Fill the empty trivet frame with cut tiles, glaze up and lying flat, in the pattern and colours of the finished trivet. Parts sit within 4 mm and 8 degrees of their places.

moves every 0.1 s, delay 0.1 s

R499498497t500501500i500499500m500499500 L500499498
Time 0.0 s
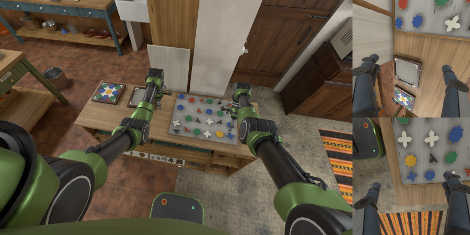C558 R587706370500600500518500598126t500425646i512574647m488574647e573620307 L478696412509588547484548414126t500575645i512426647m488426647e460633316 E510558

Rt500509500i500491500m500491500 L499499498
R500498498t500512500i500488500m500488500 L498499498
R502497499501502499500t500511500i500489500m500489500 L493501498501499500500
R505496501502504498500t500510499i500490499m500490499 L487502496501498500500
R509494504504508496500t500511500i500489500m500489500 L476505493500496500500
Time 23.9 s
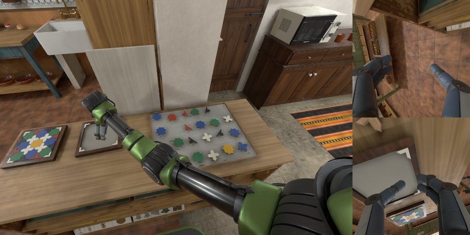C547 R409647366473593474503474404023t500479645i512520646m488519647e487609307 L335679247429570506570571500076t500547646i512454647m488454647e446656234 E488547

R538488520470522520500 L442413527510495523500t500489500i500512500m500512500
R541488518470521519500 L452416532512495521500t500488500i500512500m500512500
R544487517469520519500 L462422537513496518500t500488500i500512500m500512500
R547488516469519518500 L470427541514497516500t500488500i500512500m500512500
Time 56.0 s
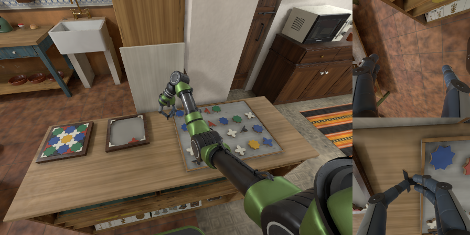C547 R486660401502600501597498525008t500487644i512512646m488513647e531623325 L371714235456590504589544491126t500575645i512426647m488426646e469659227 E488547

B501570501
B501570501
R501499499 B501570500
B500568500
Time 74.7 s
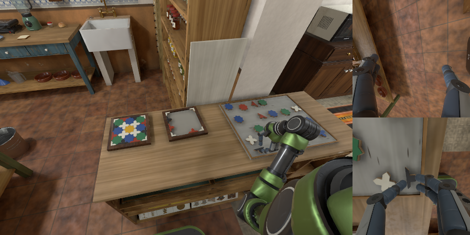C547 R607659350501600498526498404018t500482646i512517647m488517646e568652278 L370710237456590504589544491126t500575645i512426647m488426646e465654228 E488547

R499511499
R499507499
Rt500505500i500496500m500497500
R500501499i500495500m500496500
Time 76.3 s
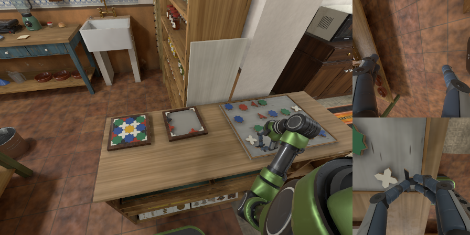C547 R605656351501600498534498406007t500489644i512513647m488514646e569651280 L370710237456590504589544491126t500575645i512426647m488426646e465654228 E488547

R477493521511454492500
R473493525517447486500
R472492528522444481500
R471492529524443477500
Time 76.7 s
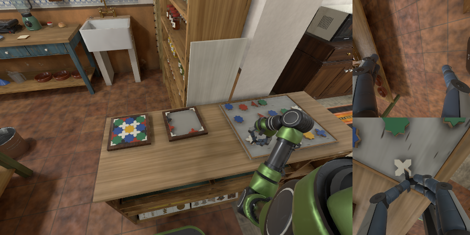C547 R598653358510599513577501436007t500489644i512513647m488514646e569650282 L370709237456590504589544491126t500575645i512426647m488426646e465654228 E488547

R470492531524444473500
R470493532523446469500
R469494532522448466500
R468495532520450464500
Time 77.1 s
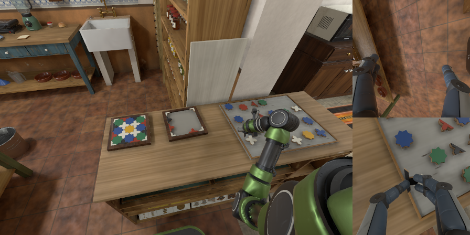C547 R589651370520585549598482492007t500489644i512513647m488514646e564652281 L370710237456590504589544491126t500575645i512426647m488426646e465654228 E488547

R468495531517452463500
R467496530513455462500
R466497528509457461500
R465498527506459460500
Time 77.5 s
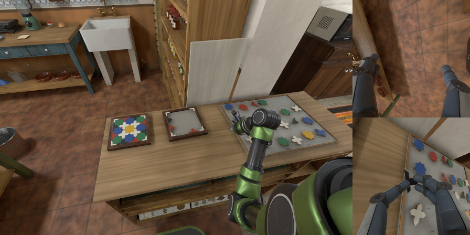C547 R579652385518565574574441534007t500489644i512513647m488514646e559656283 L370712241456590504589544491126t500575645i512426647m488426646e465657232 E488547

R465498525503461460500
R465498523500462460500
R464498521497463460500
R464499517494463460500
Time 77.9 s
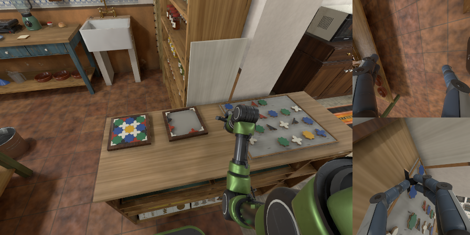C547 R567651393510556582519418553007t500489644i512513647m488514646e554655286 L370712241456590504589544491126t500575645i512426647m488426646e465657232 E488547

R464499514491463460500
R464500510488462461500
R465500507485461462500
R465501504481459464500
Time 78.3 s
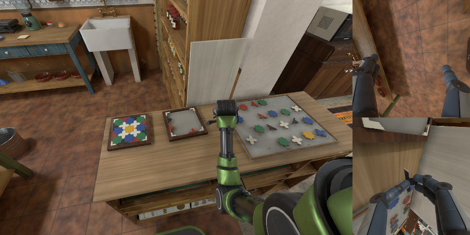C547 R555651398502562579458429557007t500489644i512513647m488514646e549653292 L371712241456590504589544491126t500575645i512426647m488426646e465657232 E488547

R466501501478458465500
R467503500474455467500
R468504499471454470500
R469506501470452474500
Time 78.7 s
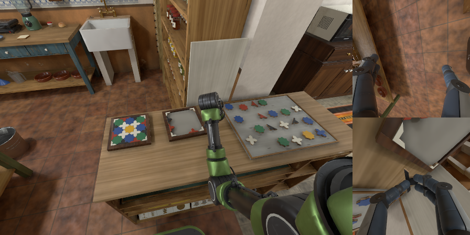C547 R543653399495581559413468537007t500489644i512513647m488514646e543649299 L371712241456590504589544491126t500575645i512426647m488426646e465657232 E488547

R471508502469453478500
R476511504469458483500
R481512505469466488500
R488510504474477493500
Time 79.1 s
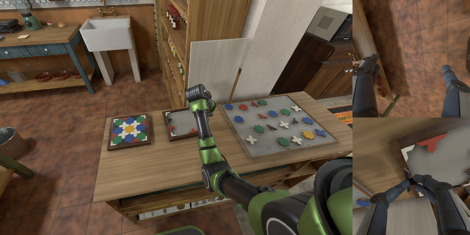C547 R534657399495597524400497493007t500489644i512513647m488514646e537643309 L371712241456590504589544491126t500575645i512426647m488426646e465657232 E488547

R493507503480486496500
R497504501488493498500
hold
hold
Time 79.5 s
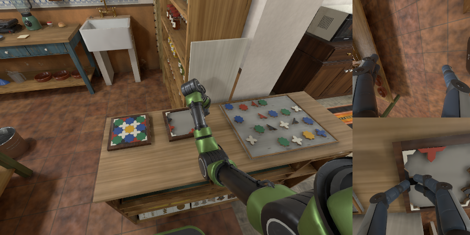C547 R532659400499600501403499477007t500489644i512513647m488514646e535636317 L371712241456590504589544491126t500575645i512426647m488426646e465657232 E488547

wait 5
R501500499
hold
hold
hold
R500503500499500500500
R501507500
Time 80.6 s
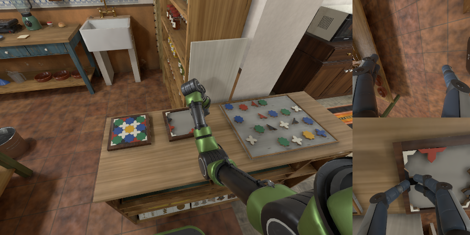C547 R532660400498600500403499477007t500489644i512513647m488514646e534636318 L371712241456590504589544491126t500575645i512426647m488426646e465657232 E488547

R501510500
R501510500
R500509499
R500507499
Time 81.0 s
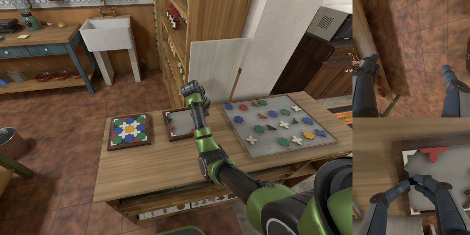C547 R532663400499600499403498477007t500489644i512513647m488514646e535636318 L371712241456590504589544491126t500575645i512426647m488426646e465657232 E488547

R500505499
hold
hold
R500500499
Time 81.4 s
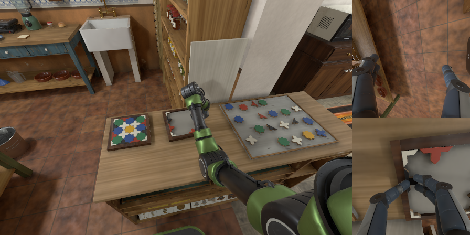C547 R532665400499600499403498477007t500489644i512513647m488514646e535636317 L371712241456590504589544491126t500575645i512426647m488426646e465657232 E488547

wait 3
Rt500509496i500492496m500492497
Rt500503498i500496498m500496498
Rt500497501i500501500m500500499
Rt500495501i500503500m500502500
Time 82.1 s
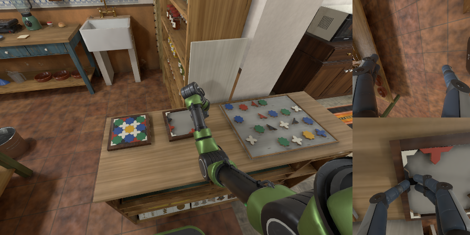C547 R532665400499600499403498477008t500488644i512513646m488514646e535637317 L371712241456590504589544491126t500575645i512426647m488426646e465657232 E488547

Rt500495502
Rt500497501
R501498500
R501496500
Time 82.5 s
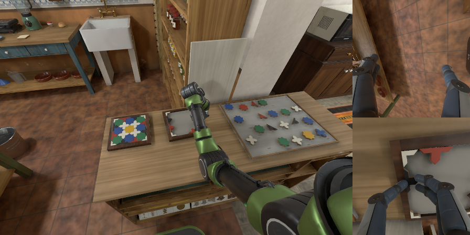C547 R532665400499600499403498477014t500484646i512516646m488515646e535637317 L371712241456590504589544491126t500575645i512426647m488426646e465657232 E488547

R502493500t500498499i500501500m500501500
R505490499
R514488501500498500500t500499500
R529487503499496500500
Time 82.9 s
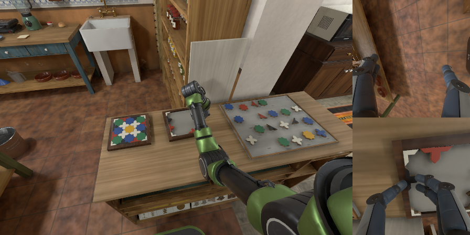C547 R533663400498600499403498477017t500482645i512516647m488516646e535636317 L371712241456590504589544491126t500575645i512426647m488426646e465657232 E488547

R549487506500493500500
R569490508500490500500
R585493510500488500500
R595496511500486500500
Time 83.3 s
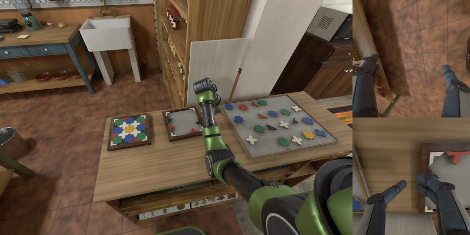C547 R549659403498600498405498468017t500482646i512517647m488516646e541636319 L371712241456590504589544491126t500575645i512426647m488426646e465657232 E488547

R599498512501485500500
R601499512501485500500
R602499512501484500500
R602499512501483500500
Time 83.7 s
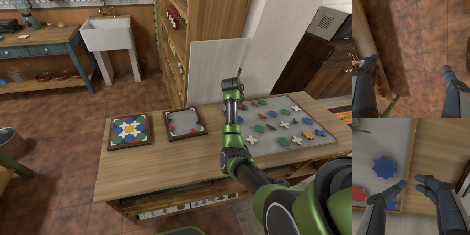C547 R582659407498600498412497453017t500482646i512517647m488516646e555635320 L370712241456590505589544491126t500575645i512426647m488426646e465657232 E488547

R600500512501483500500
R597501511501482500500
R588502510501484500500
R573502508502486499500
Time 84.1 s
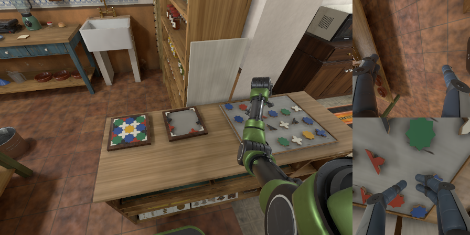C547 R614657408498600497423496436017t500482646i512517647m488516646e571626320 L370709237456590504589544491126t500575645i512426647m488426646e465654228 E488547

R553502506502490499500
R532501503502493499500
R516500501
hold
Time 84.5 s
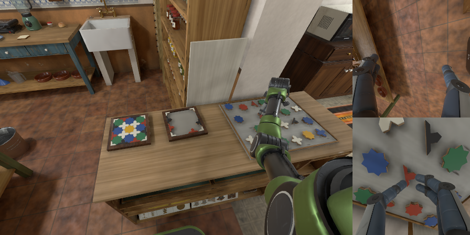C547 R631658410498600498431497427017t500482646i512517647m488516646e582618322 L370709237456590504589544491126t500575645i512426647m488426646e465654228 E488547

R502499500
R500499500500500500500
hold
hold
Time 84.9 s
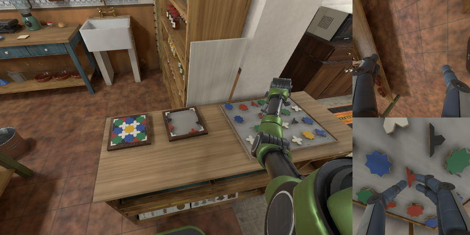C547 R633658410499600498432498427017t500482646i512517647m488516646e583617322 L370709237456590504589544491126t500575645i512426647m488426646e465654228 E488547

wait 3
R498498498
R498497498
hold
hold
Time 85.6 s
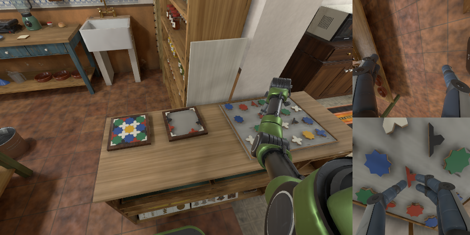C547 R632658410499600498432498427017t500482646i512517647m488516646e583617322 L370709237456590504589544491126t500575645i512426647m488426646e465654228 E488547

hold
R498507499
R498514498501499500500
R497516498
R498512498
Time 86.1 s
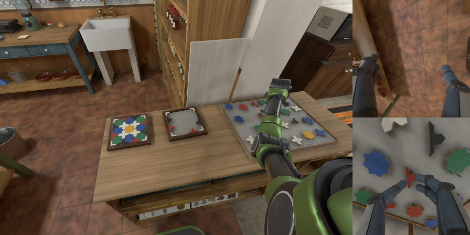C547 R632660410499600498432498427017t500482646i512517647m488516646e583618322 L370709237456590504589544491126t500575645i512426647m488426646e465654228 E488547

R499507499
Rt500504500i500496500m500497500
Rt500505500i500495500m500496500
Rt500501500i500495500m500496500
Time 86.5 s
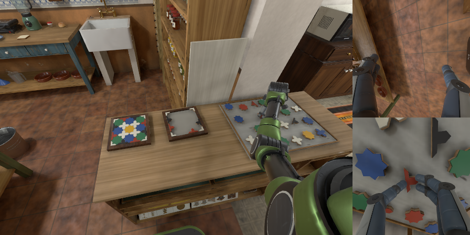C547 R632663410499600499432498426016t500483646i512516647m488516646e583619321 L370709237456590504589544491126t500575645i512426647m488426646e465654228 E488547

Rt500504499i500497499m500499500
R499498499t500506497i500496498m500498499
R499491499t500508497i500495498m500497499
R499483499i500494498m500496499
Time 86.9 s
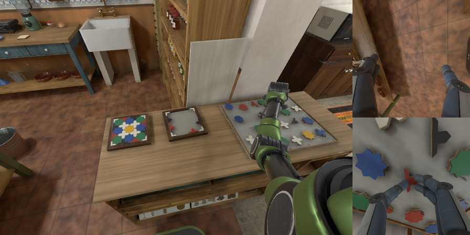C547 R632663410499600499432498426008t500487644i512513646m488513646e583619321 L370709237456590504589544491126t500575645i512426647m488426646e465654228 E488547

R496478499500501500500t500505498m500496498
R491477499500502500500t500506498i500494498m500495498
R478482499500504500500t500507498m500494498
R463487500500507500500t500508497i500493497
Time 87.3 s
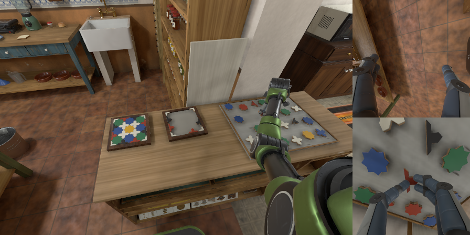C547 R630657410498600499431498427008t500488644i512513646m488513646e582619322 L370709237456590504589544491126t500575645i512426647m488426646e465654228 E488547

R444493500500510500500i500492497m500493497
R430496500500512500500t500509496
R419498500500513500500
R414498501499514500500t500510496i500491497m500492497
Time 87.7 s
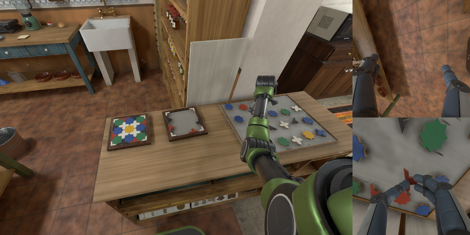C547 R612655411498600500424498435007t500488645i512513646m488513646e574623321 L370709237456590504589544491126t500575645i512426647m488426646e465654228 E488547

R412498501499515500500t500511495i500490496
R411499501499515500500t500512495m500491497
R411499501500514500500t500511495
R411499501500514500500
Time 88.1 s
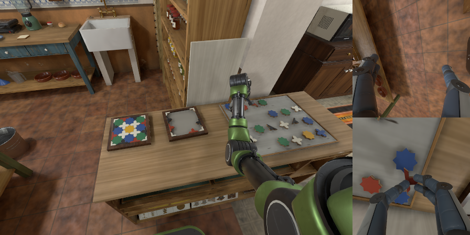C547 R583654411498600499414498449007t500488645i512513647m488513646e560627322 L371709237456590504589544491126t500575645i512426647m488426646e465654228 E488547

R411499501500513500500t500509496i500492497m500493497
R412499501499513500500t500507497i500493497m500495497
R414500500499513500500m500495498
R418502501500512500500i500494498
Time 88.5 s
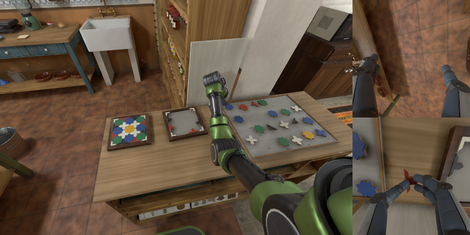C547 R554657415499600500407499463007t500488645i512513646m488513646e546629327 L371712241456590504589544491126t500575645i512426647m488426646e465657232 E488547

R430504500500511501500i500493498m500494498
R444505500500508501500
R464504499500506501500t500508497i500492497
R479502499t500507497i500493497
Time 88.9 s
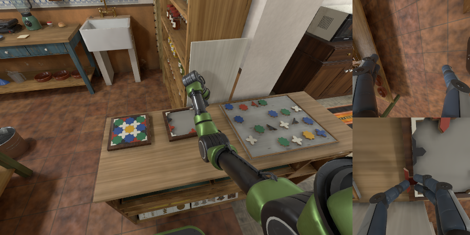C547 R532659415498600500403498475007t500488645i512513647m488513646e534624329 L371712241456590504589544491126t500575645i512426647m488426646e465657232 E488547

R491501499
hold
hold
hold
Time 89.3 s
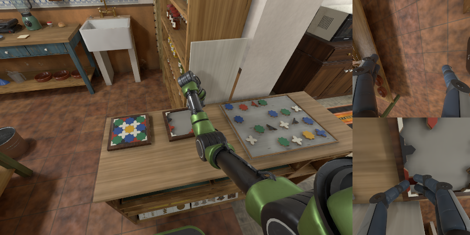C547 R528659415498600500403498477007t500488645i512513647m488513646e532622330 L371712241456590504589544491126t500575645i512426647m488426646e465657232 E488547

hold
hold
hold
R502500499
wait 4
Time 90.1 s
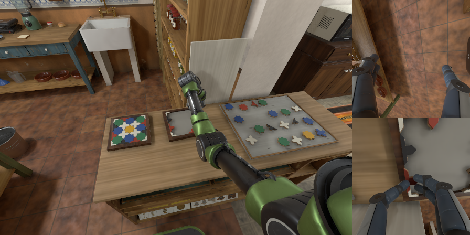C547 R528660416498600500403498477007t500488645i512513647m488513646e532623329 L371712241456590504589544491126t500575645i512426647m488426646e465657232 E488547

R500503500
R500507500500500499500
R500510500
R500510499
R500509499
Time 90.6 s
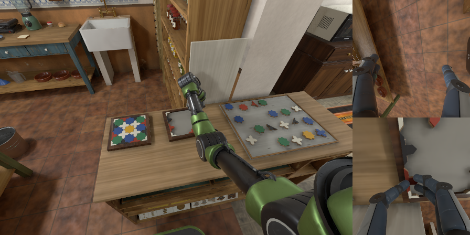C547 R528662416499600500403498476007t500488645i512513647m488513646e532623329 L371712241456590504589544491126t500575645i512426647m488426646e465657232 E488547

R500507499
R501505499
R501503499
hold
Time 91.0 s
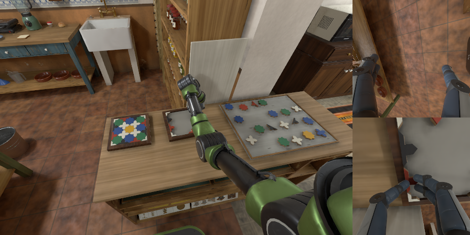C547 R528664416499600500403499477007t500488645i512513647m488513646e532623329 L371712241456590504589544491126t500575645i512426647m488426646e465657232 E488547

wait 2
R500499499
Rt500504498i500496498m500496498
Rt500499500i500500499m500500499
Rt500496501i500502500m500503500
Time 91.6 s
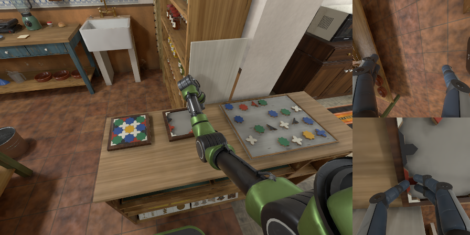C547 R528665416499600500403499477007t500488645i512513647m488513646e532623329 L371712241456590504589544491126t500575645i512426647m488426646e465657232 E488547

Rt500496501i500503501
R500497499t500496501i500503501m500503501
R501494499t500495500i500505500m500505501
R503491499t500491500i500509500m500509501
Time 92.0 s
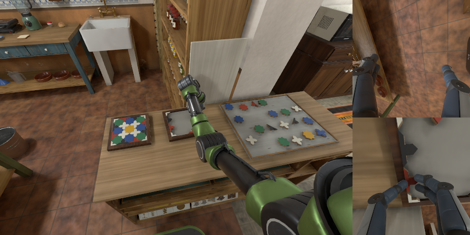C547 R528665416499600500403499477014t500484645i512515647m488515646e532623329 L371712241456590504589544491126t500575645i512426647m488426646e465657232 E488547

R508489499m500508500
R520487499
R535486499
R556487499500499500500
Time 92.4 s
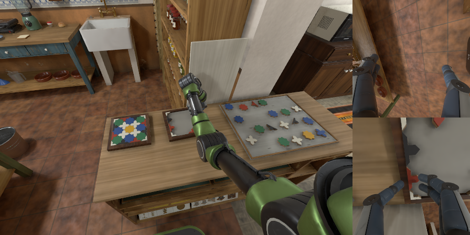C547 R530662416499600500403499477030t500476645i512523647m488523647e533623329 L371712241456590504589544491126t500575645i512426647m488426646e465657232 E488547

R572490500
R585493500500498500500
R591496500
R594497499500498500500
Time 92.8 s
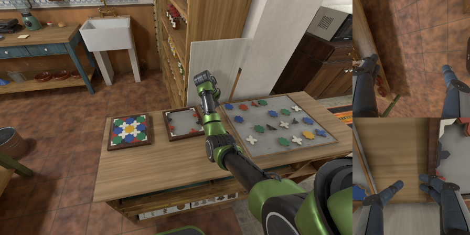C547 R551658416499600500403499475031t500475645i512524647m488524646e543625329 L371712241456590504589544491126t500575645i512426647m488426646e465657232 E488547

R595497499
R595497499500498500500
R594497499500498499500
R592498499500497499500
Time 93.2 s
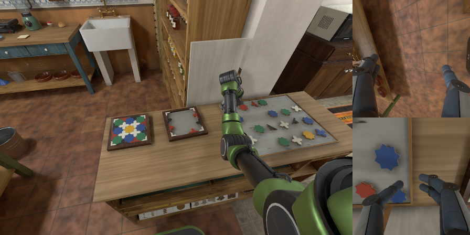C547 R583657416498600499404498473031t500475645i512524647m488524646e557625329 L371712241456590505589544491126t500575645i512426647m488426646e465657232 E488547

R587497499501497499500
R575497499501497500500
R559497499
R539498499501498500500
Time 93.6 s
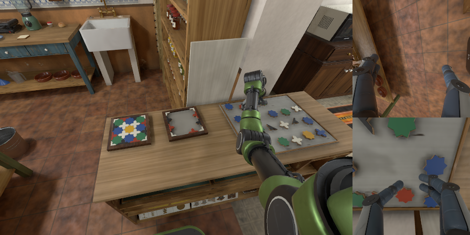C547 R611655413498600499405498470031t500475645i512524647m488524646e571617327 L370709237456590504589544491126t500575645i512426647m488426646e465654228 E488547

R522498499
R510498499
hold
hold
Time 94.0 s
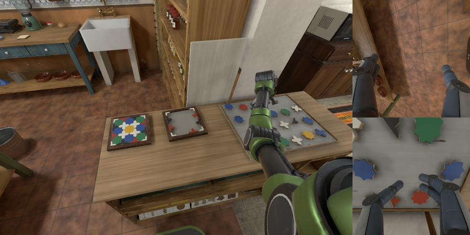C547 R621654413498600499405498468031t500475645i512524647m488524646e576613328 L370709237456590504589544491126t500575645i512426647m488426646e465654228 E488547

hold
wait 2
R498498499
R497498499
hold
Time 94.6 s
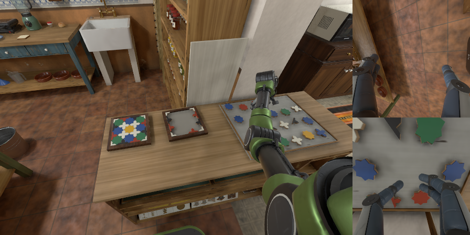C547 R622654413498600499405498468031t500475645i512524647m488524646e577613328 L370709237456590504589544491126t500575645i512426647m488426646e465654228 E488547

hold
hold
hold
B500497500
B500490500
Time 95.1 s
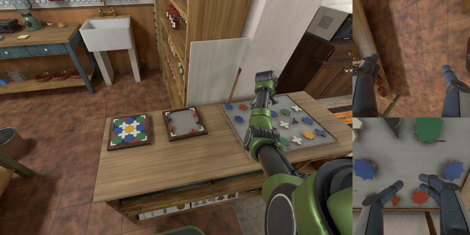C547 R621654413498600499405498468031t500475645i512524647m488524646e576614328 L370709237456590504589544491126t500575645i512426647m488426646e465654228 E488547

B500479500
B500468501
B499458501
B499450500
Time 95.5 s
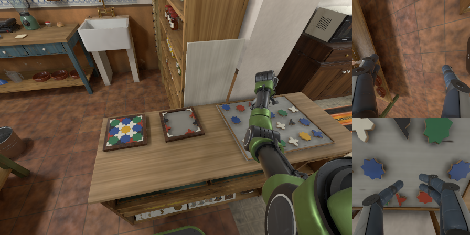C547 R624658414499600500405499468031t500475645i512524647m488524646e580618328 L373714237456590504589544491126t500575645i512426647m488426646e468658228 E488547

B499443500
B500439501
B499437501
B499436501
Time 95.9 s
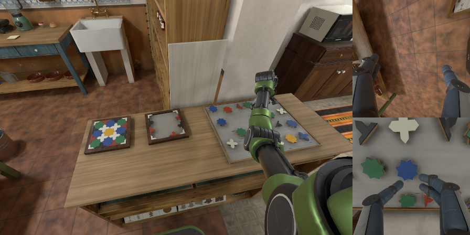C547 R631657411498600500406498467031t500475645i512524647m488524646e587616326 L382712232456590504589544492126t500575645i512426647m488426646e477657224 E488547

B499437500
B500441500
B499447500
B499454501
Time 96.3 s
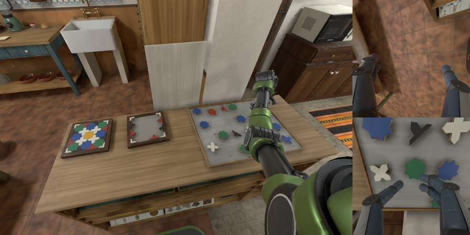C548 R627657412498600499406498467031t500475645i512524647m488524646e583616326 L378712233456590504589545492126t500575645i512426647m488426646e472657225 E488547

B500463501
B500473500
B500484500
hold
